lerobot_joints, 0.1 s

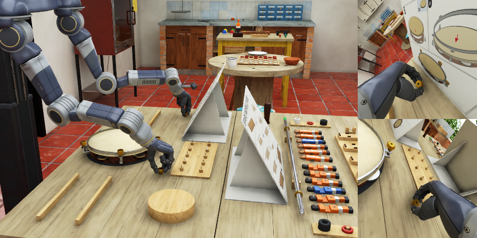R joints -16 29 39 65 17 -74 -70, 558 -175 22, 0 0 -100, 70 71 0, 15, tips 16 33 124, 24 64 125, 6 62 125, -10 40 63, -21 39 56. L joints 16 30 6 58 -35 -67 61, 533 463 22, 0 0 -100, -25 -97 0, 16, tips 15 -32 124, 24 -62 126, 7 -62 125, -10 -40 63, -21 -40 57. Torso joints 710. Base. Camera 873 -1410 654, -18 93 -33, 98 19 -1
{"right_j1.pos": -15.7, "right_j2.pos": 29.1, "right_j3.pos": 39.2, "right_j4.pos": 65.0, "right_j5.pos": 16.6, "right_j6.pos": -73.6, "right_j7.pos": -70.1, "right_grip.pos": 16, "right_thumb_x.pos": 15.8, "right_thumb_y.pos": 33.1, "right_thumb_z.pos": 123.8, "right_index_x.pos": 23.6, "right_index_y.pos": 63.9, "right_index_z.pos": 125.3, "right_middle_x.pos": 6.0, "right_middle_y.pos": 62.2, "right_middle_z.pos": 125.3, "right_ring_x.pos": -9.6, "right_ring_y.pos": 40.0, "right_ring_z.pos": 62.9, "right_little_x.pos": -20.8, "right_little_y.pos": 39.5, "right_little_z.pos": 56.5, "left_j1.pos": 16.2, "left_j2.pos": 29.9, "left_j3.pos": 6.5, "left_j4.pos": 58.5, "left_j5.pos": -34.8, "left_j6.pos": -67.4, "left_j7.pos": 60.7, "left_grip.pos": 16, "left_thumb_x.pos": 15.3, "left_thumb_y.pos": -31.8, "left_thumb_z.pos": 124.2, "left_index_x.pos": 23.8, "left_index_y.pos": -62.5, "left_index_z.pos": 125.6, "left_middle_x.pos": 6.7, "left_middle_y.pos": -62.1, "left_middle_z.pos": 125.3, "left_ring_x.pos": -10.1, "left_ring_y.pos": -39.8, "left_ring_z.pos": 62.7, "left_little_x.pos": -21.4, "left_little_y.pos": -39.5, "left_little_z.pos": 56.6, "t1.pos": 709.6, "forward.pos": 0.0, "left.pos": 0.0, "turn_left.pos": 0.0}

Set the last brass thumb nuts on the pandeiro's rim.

{"right_j1.pos": -16.0, "right_j2.pos": 29.1, "right_j3.pos": 38.9, "right_j4.pos": 66.8, "right_j5.pos": 16.5, "right_j6.pos": -75.1, "right_j7.pos": -69.1, "right_grip.pos": 0, "right_thumb_x.pos": 15.7, "right_thumb_y.pos": 43.4, "right_thumb_z.pos": 121.5, "right_index_x.pos": 22.5, "right_index_y.pos": 56.8, "right_index_z.pos": 123.6, "right_middle_x.pos": 6.0, "right_middle_y.pos": 55.2, "right_middle_z.pos": 123.3, "right_ring_x.pos": -9.6, "right_ring_y.pos": 40.3, "right_ring_z.pos": 60.6, "right_little_x.pos": -20.8, "right_little_y.pos": 39.5, "right_little_z.pos": 54.5, "left_j1.pos": 16.0, "left_j2.pos": 30.0, "left_j3.pos": 6.5, "left_j4.pos": 60.3, "left_j5.pos": -34.4, "left_j6.pos": -69.0, "left_j7.pos": 59.6, "left_grip.pos": 1, "left_thumb_x.pos": 16.0, "left_thumb_y.pos": -41.7, "left_thumb_z.pos": 121.4, "left_index_x.pos": 22.9, "left_index_y.pos": -56.0, "left_index_z.pos": 123.7, "left_middle_x.pos": 6.5, "left_middle_y.pos": -56.2, "left_middle_z.pos": 123.6, "left_ring_x.pos": -10.1, "left_ring_y.pos": -39.8, "left_ring_z.pos": 60.0, "left_little_x.pos": -20.4, "left_little_y.pos": -40.5, "left_little_z.pos": 54.9, "t1.pos": 709.6, "forward.pos": 0.0, "left.pos": 0.0, "turn_left.pos": 0.0}
